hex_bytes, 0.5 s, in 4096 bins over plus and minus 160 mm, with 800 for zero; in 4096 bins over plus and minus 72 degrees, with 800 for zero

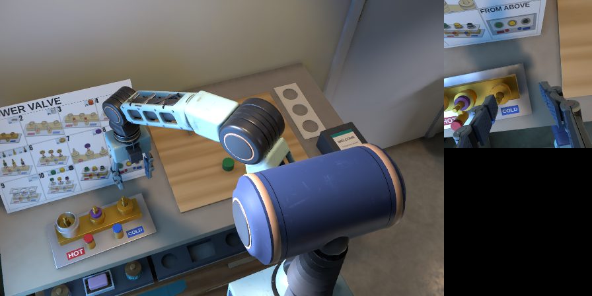R -186 1046 701, -1 100 0, 88 1 48, 68. Base. Camera 1193, 4 79 61, 100 -5 0

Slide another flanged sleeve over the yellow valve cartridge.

823E0F80180180272F81A800800800
